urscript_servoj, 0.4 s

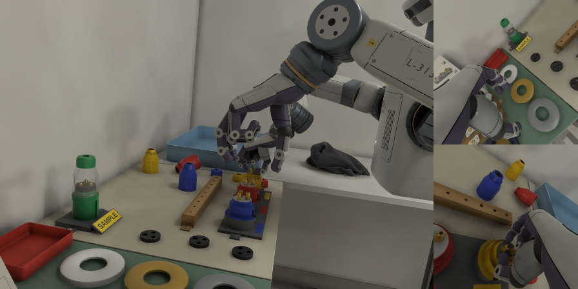R joints 102 37 -114 133 50 -91 122, 455 -138 857, 6 -2 -100, 93 -36 6, 11, tips 17 28 106, 18 64 107, 7 44 67, -10 42 59, -21 40 54. L joints 113 95 -86 124 94 -77 16, 415 385 1034, 0 0 -100, -97 26 0, 60, tips 15 -9 125, 24 -84 126, 6 -84 126, -10 -40 66, -22 -39 59. Torso joints 601. Camera 374 938 1171, 17 -96 -21, -98 -20 9
servoj([1.7763, 0.6400, -1.9949, 2.3231, 0.8643, -1.5909, 2.1277]) # right
rq_move(226) # right
set_thumb([0.017, 0.028, 0.106]) # right
set_index([0.018, 0.064, 0.107]) # right
set_middle([0.007, 0.044, 0.067]) # right
set_ring([-0.010, 0.042, 0.059]) # right
set_little([-0.021, 0.040, 0.054]) # right
servoj([1.9694, 1.6617, -1.5000, 2.1703, 1.6363, -1.3521, 0.2814]) # left
rq_move(97) # left
set_thumb([0.015, -0.009, 0.125]) # left
set_index([0.024, -0.084, 0.126]) # left
set_middle([0.006, -0.084, 0.126]) # left
set_ring([-0.010, -0.040, 0.066]) # left
set_little([-0.022, -0.039, 0.059]) # left
set_torso([0.601])

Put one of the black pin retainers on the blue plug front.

servoj([1.8537, 0.7383, -1.9511, 2.3707, 0.9329, -1.5721, 2.0149]) # right
rq_move(228) # right
set_thumb([0.018, 0.029, 0.106]) # right
set_index([0.018, 0.065, 0.107]) # right
set_middle([0.007, 0.044, 0.073]) # right
set_ring([-0.010, 0.041, 0.065]) # right
set_little([-0.021, 0.040, 0.057]) # right
servoj([1.9389, 1.5876, -1.5095, 2.2157, 1.5274, -1.3463, 0.4834]) # left
rq_move(92) # left
set_thumb([0.015, -0.008, 0.125]) # left
set_index([0.023, -0.084, 0.125]) # left
